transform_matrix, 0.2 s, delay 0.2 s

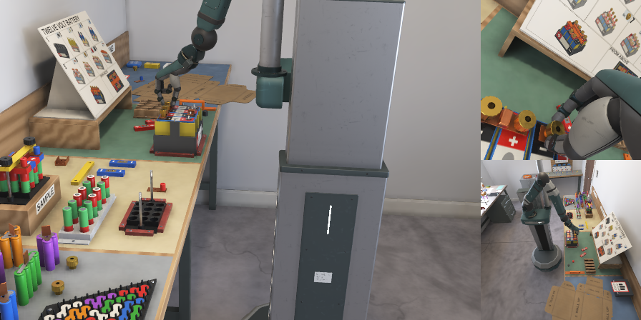R 222 476 954, 0 0 -100, 35 94 0, 6, tips 11 33 124, 18 63 125, 6 45 70. Base. Camera -1415 192 1431, 93 3 -37, 5 -100 4
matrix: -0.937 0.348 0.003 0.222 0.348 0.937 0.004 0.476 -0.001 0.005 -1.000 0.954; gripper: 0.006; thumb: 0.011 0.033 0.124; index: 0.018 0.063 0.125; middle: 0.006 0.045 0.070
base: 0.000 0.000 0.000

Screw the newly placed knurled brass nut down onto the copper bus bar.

matrix: -0.938 0.347 0.000 0.222 0.347 0.938 0.004 0.476 0.001 0.004 -1.000 0.954; gripper: 0.012; thumb: 0.016 0.028 0.124; index: 0.015 0.068 0.125; middle: 0.006 0.045 0.069
